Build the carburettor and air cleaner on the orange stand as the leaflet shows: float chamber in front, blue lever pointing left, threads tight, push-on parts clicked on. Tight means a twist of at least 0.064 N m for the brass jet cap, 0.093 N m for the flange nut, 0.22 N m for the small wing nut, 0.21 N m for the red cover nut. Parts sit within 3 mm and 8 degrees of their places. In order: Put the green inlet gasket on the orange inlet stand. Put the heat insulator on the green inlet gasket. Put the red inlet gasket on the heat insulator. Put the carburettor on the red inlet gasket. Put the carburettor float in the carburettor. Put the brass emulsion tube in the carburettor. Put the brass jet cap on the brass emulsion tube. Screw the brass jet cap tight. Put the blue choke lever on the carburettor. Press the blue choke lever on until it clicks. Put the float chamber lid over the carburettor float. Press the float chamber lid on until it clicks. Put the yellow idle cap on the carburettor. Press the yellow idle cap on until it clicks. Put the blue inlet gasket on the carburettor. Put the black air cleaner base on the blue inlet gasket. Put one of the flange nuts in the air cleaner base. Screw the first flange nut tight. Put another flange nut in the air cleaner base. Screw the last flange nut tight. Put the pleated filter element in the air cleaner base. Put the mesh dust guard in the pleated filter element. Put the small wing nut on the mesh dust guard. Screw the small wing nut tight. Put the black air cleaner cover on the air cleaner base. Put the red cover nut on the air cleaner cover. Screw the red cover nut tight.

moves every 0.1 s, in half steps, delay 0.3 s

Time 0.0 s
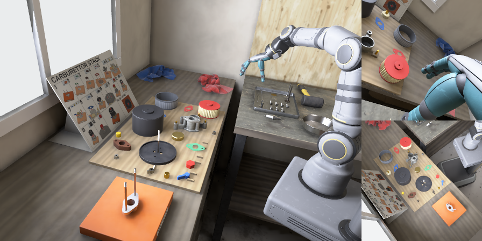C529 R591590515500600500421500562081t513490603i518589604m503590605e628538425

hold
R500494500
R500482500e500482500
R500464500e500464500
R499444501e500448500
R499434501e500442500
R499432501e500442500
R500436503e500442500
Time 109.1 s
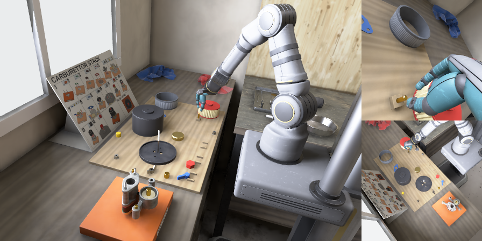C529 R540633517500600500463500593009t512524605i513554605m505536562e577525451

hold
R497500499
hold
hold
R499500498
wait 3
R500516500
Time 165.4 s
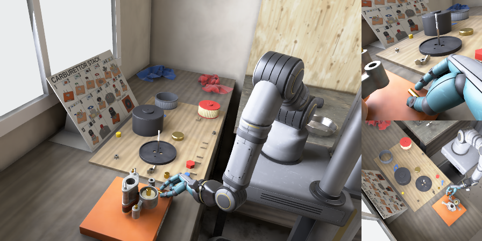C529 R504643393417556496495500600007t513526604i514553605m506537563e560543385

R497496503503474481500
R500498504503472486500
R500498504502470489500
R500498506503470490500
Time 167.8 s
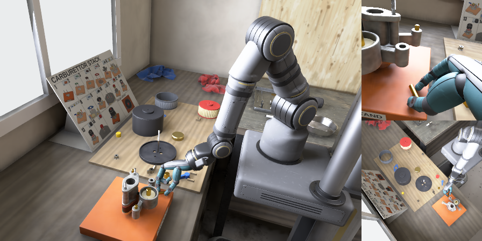C529 R504642393469581450414500552006t512526604i513553605m506537563e559530407

R500482500503504497500t500493500i499506500
R498484501505508496500t500494500
R498486501510514494500
R498488501515522490500
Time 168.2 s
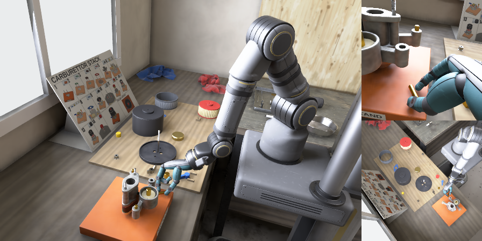C529 R504642393470581450414500552007t512525604i513553605m505537563e560529407

R500488500520528486500
R500490500523534482500e547494449
R500492496524536480500
R500494494522536479500
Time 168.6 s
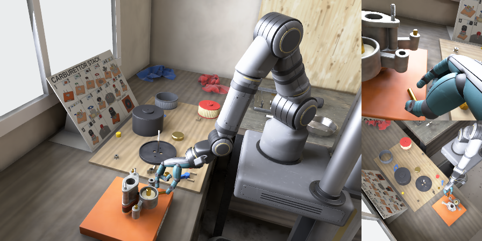C529 R503639393469584456418500557015t512520604i513558605m505537563e564527406

R499496492519536477500
R498496494517534476500
R499498496517534476500
R499500498516534474500
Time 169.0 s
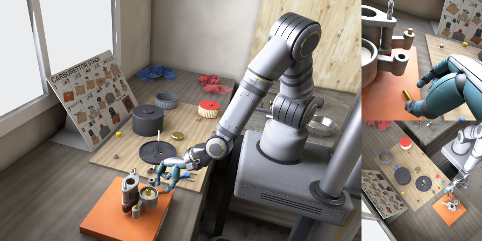C529 R503638393471592473429499571016t512520604i513559605m505537563e571526398

R499502498514534475500
R497502497512534476500
R495504498512534476500
R492504497509534475500
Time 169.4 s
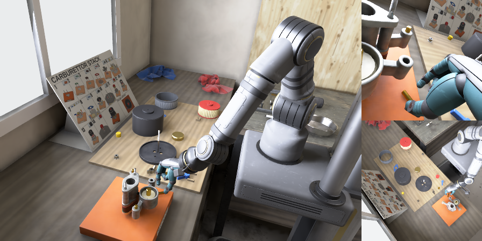C529 R503638393478597486443499582016t512520604i513559605m505537563e570528396

R492506497509534475500
R492506497508532476500
R495504498506522483500
hold
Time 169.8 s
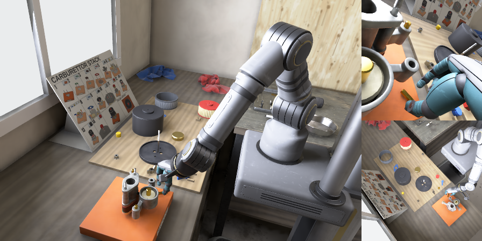C529 R503638393487599495457499590016t512520604i513559605m505537563e564531395

R500500500500504496500
hold
R499498503
hold
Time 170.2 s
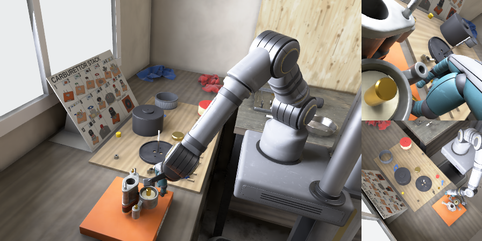C529 R502639392499600500472500596016t512520604i513559605m505537563e559536395

hold
Rt500497501i500505501
Rt500488502i500515502
Rt500478501i500524500
Rt500475498i500524497
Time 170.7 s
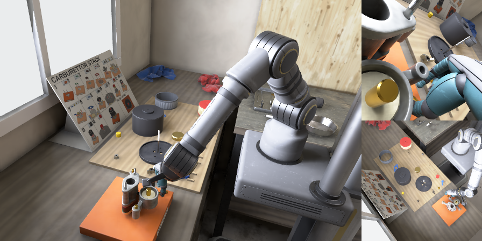C529 R502639392500600500473500596016t512520604i513559605m505537563e559536395

Rt501481497
hold
hold
hold
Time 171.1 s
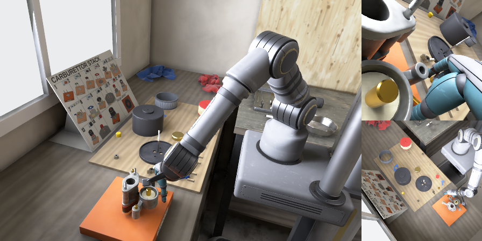C529 R502639392500600500473500596051t512497605i512584605m505537563e559536395

hold
Rt499503501i500493501
Rt500508501i501486493
Rt500511497i500484488
Rt500512491i500488487
Rt500511488i501490493
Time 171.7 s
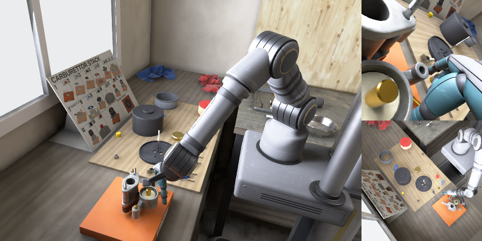C529 R502639392500600500473500596059t513490604i512587604m505537563e559536395

Rt500510489i501490498
Rt500511493i501489500
Rt501510497i501495500
Rt501509499i501495500
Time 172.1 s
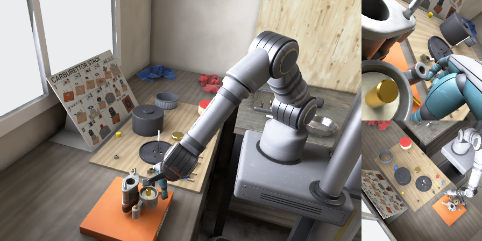C529 R502639392500600500473500596035t513505597i513568592m505537563e559536395

Rt501506500i500499500
Rt499499500i500497499m500500499
Rt500498500i500498500m500499500
Rt500502500i500498500m500499500
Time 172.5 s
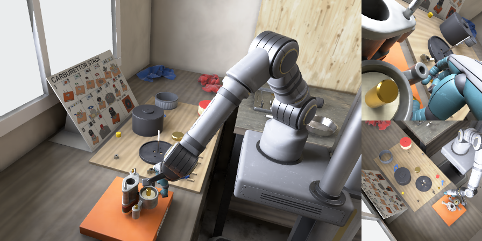C529 R502639392500600500473500596018t514517591i514558592m505537563e559536395

Rm500500501
Rt501505500
Rt500500499i500499499m500501500
Rt500502499i500496499m500500498
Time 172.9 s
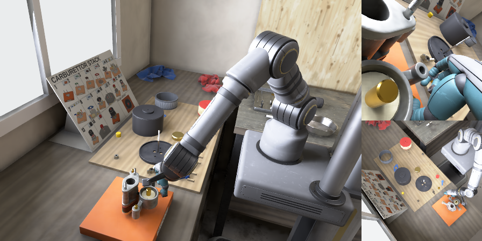C529 R502639392500600500473500596014t514519591i514555592m505536562e559536395

Rt500502500i500499500m500500499
Rt500501500i500499500
Ri500502500m500500501
Rt500501500i500501500
hold
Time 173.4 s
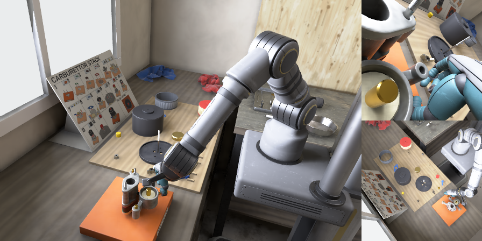C529 R502639392500600500473500596010t514523590i515553591m505536561e559536395

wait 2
R501500502
R501506502
R499510503
R499514503
R499514503
R499514503
R499516503
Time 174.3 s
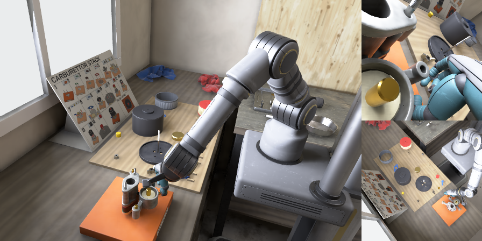C529 R502640392500600500473500596009t514524591i515555591m505536562e559536395

R499516503
R499516503
R501514502
R501514502
